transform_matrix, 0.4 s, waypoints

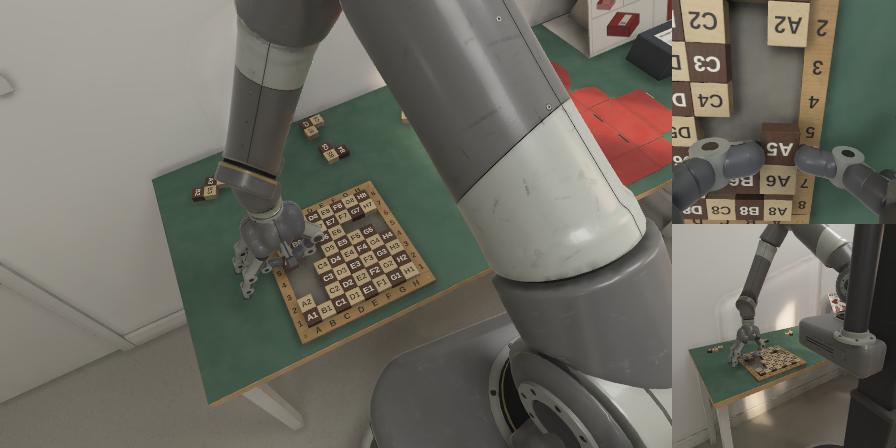R 484 230 49, 0 2 -100, -9 100 2, 21, tips 0 -26 158, 30 95 176, 0 18 161, -30 95 177. Base. Camera 43 188 775, 55 -9 -83, -33 -94 -12
matrix: -0.996 -0.085 0.000 0.484 -0.085 0.996 0.022 0.230 -0.002 0.022 -1.000 0.049; gripper: 0.021; thumb: 0.000 -0.026 0.158; index: 0.030 0.095 0.176; middle: 0.000 0.018 0.161; ring: -0.030 0.095 0.177
base: 0.000 0.000 0.000

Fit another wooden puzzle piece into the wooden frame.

matrix: -0.997 -0.083 -0.001 0.485 -0.083 0.996 0.023 0.230 -0.001 0.023 -1.000 0.043; gripper: 0.007; thumb: 0.000 -0.019 0.155; middle: 0.000 0.007 0.155; ring: -0.030 0.094 0.177
